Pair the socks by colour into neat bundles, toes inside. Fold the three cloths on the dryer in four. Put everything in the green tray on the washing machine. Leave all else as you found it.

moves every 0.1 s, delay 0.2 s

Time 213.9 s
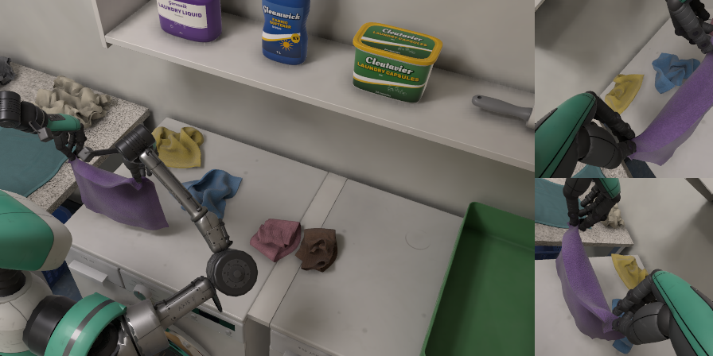C547 R425741474500600500473500596001t515537625i522553626m503553627r487547621l473549609e485744408 L384742494500600499434499425000t516464625i521449626m508450625r487453622l472451609e299743485

hold
hold
hold
hold
hold
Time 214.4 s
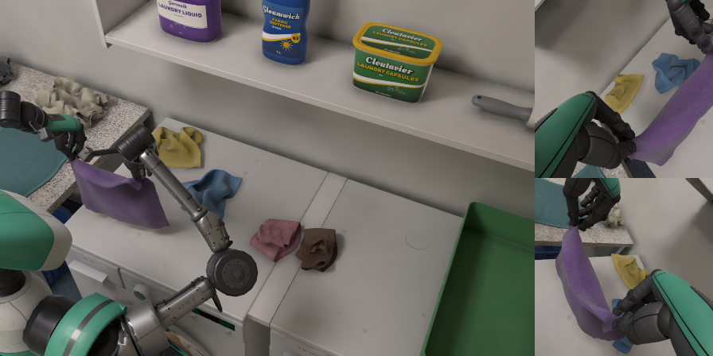C547 R425741474500600500473500596001t515537625i522553626m503553627r487547621l473549609e485744408 L384742494500600499434499425000t516464625i521449626m508450625r487453622l472451609e299743485

hold
hold
hold
hold
hold
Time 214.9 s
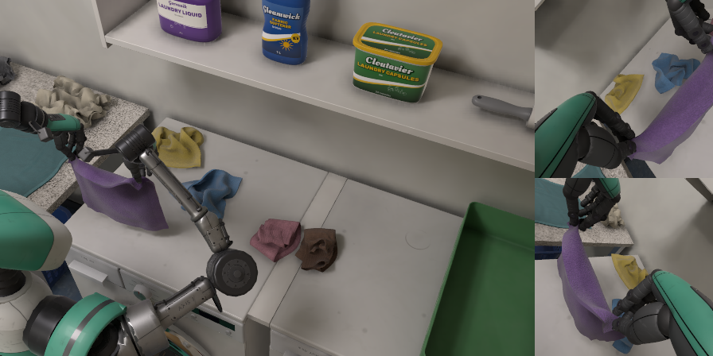C547 R425741474500600500473500596001t515537625i522553626m503553627r487547621l473549609e485744408 L384742494500600499434499425000t516464625i521449626m508450625r487453622l472451609e299743485

hold
hold
hold
hold
hold
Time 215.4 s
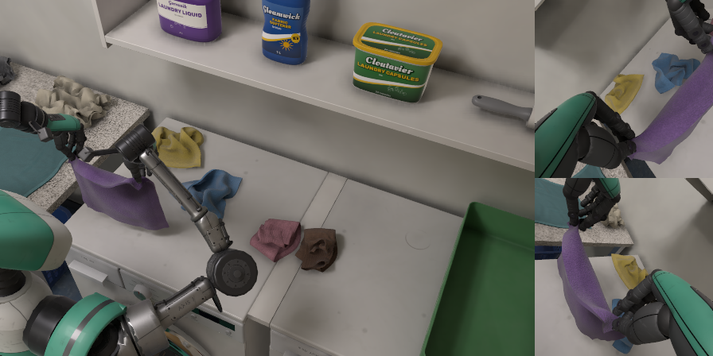C547 R425741474500600500473500596001t515537625i522553626m503553627r487547621l473549609e485744408 L384742494500600499434499425000t516464625i521449626m508450625r487453622l472451609e299743485

hold
hold
hold
hold
hold
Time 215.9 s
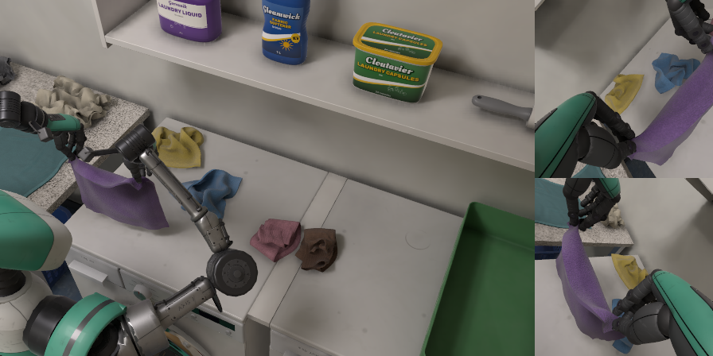C547 R425741474500600500473500596001t515537625i522553626m503553627r487547621l473549609e485744408 L384742494500600499434499425000t516464625i521449626m508450625r487453622l472451609e299743485

hold
hold
hold
hold
hold
hold
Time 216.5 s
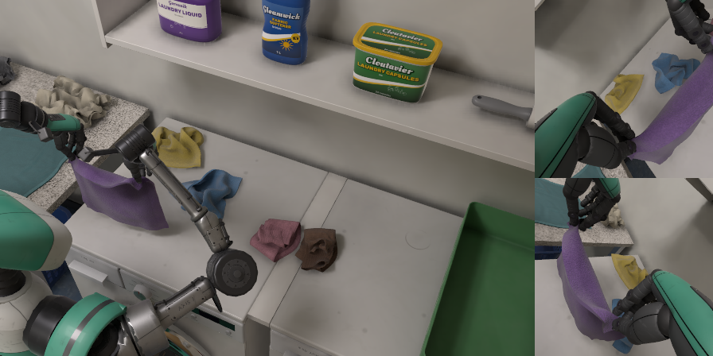C547 R425741474500600500473500596001t515537625i522553626m503553627r487547621l473549609e485744408 L384742494500600499434499425000t516464625i521449626m508450625r487453622l472451609e299743485

R498500495 L497500495
R495500489 L495500490501501500500
R492500483 L492500484501502499500
R491501480 L491500481501503499500
R492502482 L491500483500503500500
R494505487 L494501487
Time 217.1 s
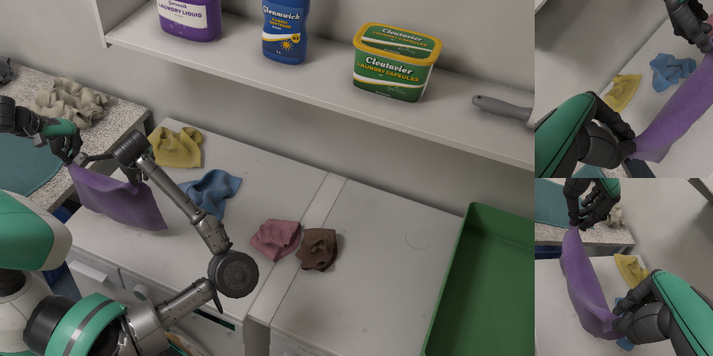C547 R423741469500600500473500596001t515537625i522553626m503553627r487547621l473549609e485744407 L382742490500600500433500426000t516464625i521449626m508450625r487453622l472451609e297743484

R498512495 L498509495500501500500
R501519502 L501518501
R503523506 L503523506
R504522508 L504522509
R506520511500499499500 L505520511
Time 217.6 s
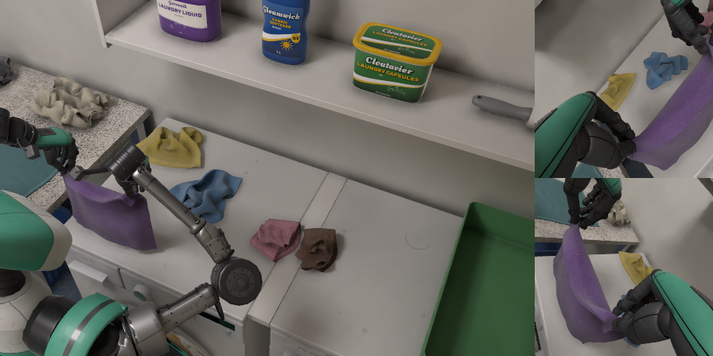C547 R422747466500600500473500596001t515537625i522553626m503553627r487547621l473549609e487746404 L380747486501600501431501428000t516464625i521449626m508450625r487453622l472451609e293745483

R507518513 L506518513
R508518515 L507517515
R508518516 L508517516500500500500
R509517517 L509517517
R509516517 L509517516
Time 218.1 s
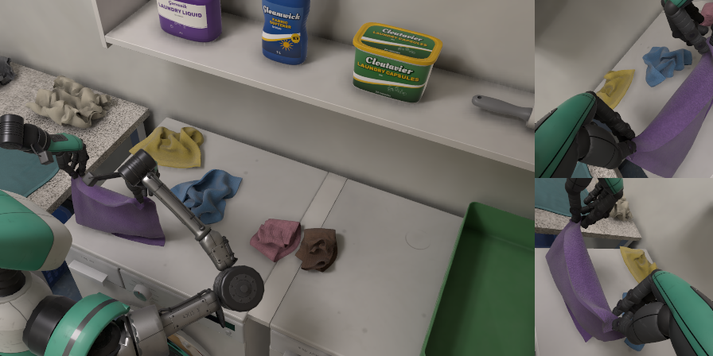C547 R425758473500600500472500596001t515537625i522553626m503553627r487547621l473549609e488753403 L384758493500600500431500428000t516464625i521449626m508450625r487453622l472451609e292751483

R508517516 L508517516
R507517515 L507517515
R507517515 L507516515
R508517515 L508517515
R508517515 L508517515
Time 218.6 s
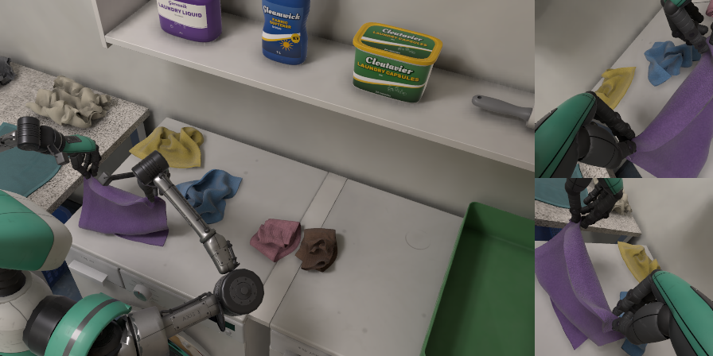C547 R429766481500600500472500596001t515537625i522553626m503553627r487547621l473549609e488758403 L388766501500600500430500428000t516464625i521449626m508450625r487453622l472451609e293755483

R508517514 L507516515
R507515513 L506515514
R506513512e500503500 L506513512e501502501
R504510509 L505510509
R503506506 L503506506
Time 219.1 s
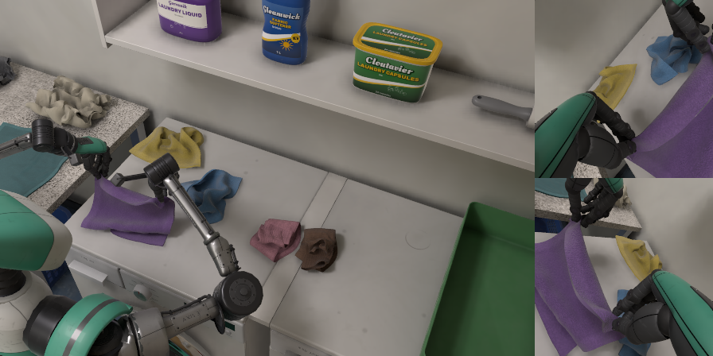C547 R433775488500600500472500596001t515537625i522553626m503553627r487547621l473549609e487761404 L391775508500600500430500428000t516464625i521449626m508450625r487453622l472451609e295758484

R501503503 L501503503
hold
hold
hold
hold
hold
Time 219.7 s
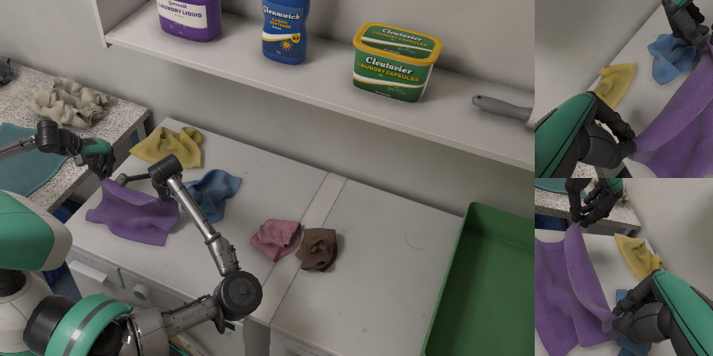C547 R434776490500600500472500596001t515537625i522553626m503553627r487547621l473549609e487762404 L392777510500600501430501428000t516464625i521449626m508450625r487453622l472451609e295758484

hold
R501499501500501500500 L501498501
R502498503 L502497503
R503496506 L503496505
R504495507 L503495507
R505494509 L504493509
R505494510 L504493509
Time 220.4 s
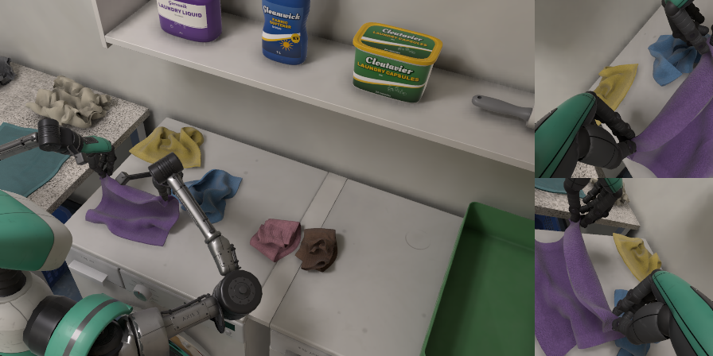C547 R434776491500600500473500596001t515537625i522553626m503553627r487547621l473549609e487761405 L393776511500600500430500428000t516464625i521449626m508450625r487453622l472451609e296758485

R505494510 L504493509
R504495508 L504494508
R503496506 L503495506
R502497504 L502496504
R501498502 L501498502
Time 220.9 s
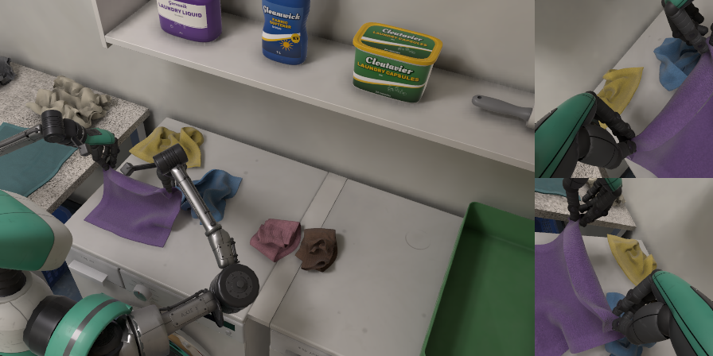C547 R437773496500600500473500596001t515537625i522553626m503553627r487547621l473549609e485760408 L395773516500600500430500428000t516464625i521449626m508450625r487453622l472451609e299757486

hold
hold
hold
hold
hold
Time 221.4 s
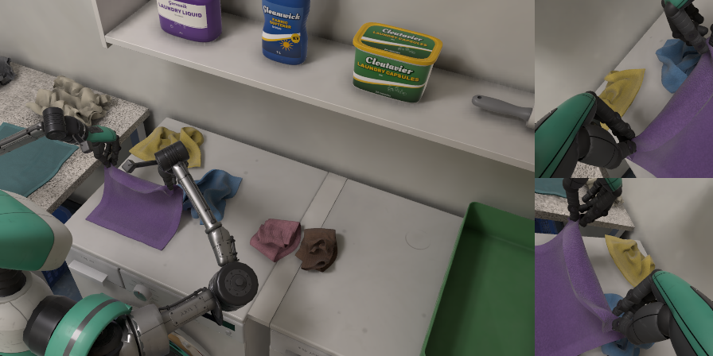C547 R437772497500600500473500596001t515537625i522553626m503553627r487547621l473549609e485760408 L396772517500600501430501428000t516464625i521449626m508450625r487453622l472451609e300757486

hold
R501502501 L500502502499500500500
R501506502 L501506503
R501511503 L501512504499499500500
R501514503 L501516504500498500500
R501517502 L500519503500497500500
R500520500 L499520501500496500500
R497521496500499500500 L497522498500495500500
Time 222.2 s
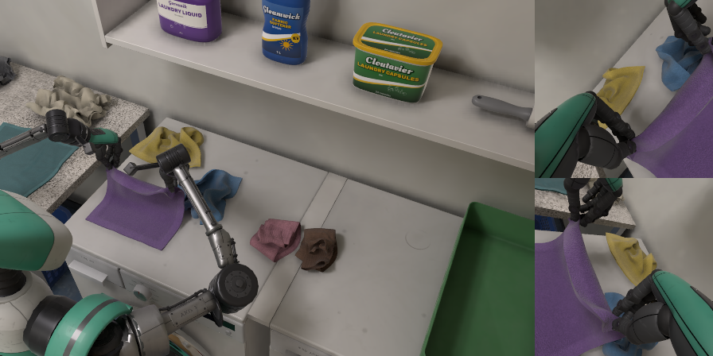C547 R438777498500600500473500596001t515537625i522553626m503553627r487547621l473549609e485762408 L396777519500600499432500427000t516464625i521449626m508450625r487453622l472451609e300759486

R495521492500498500500 L495522495500494500500
R494519488 L493520491500495500500
R493517486500499500500 L492517489500496500500
R492514484e506504487 L491515486
R491513483500499500500 L491514484500498501500
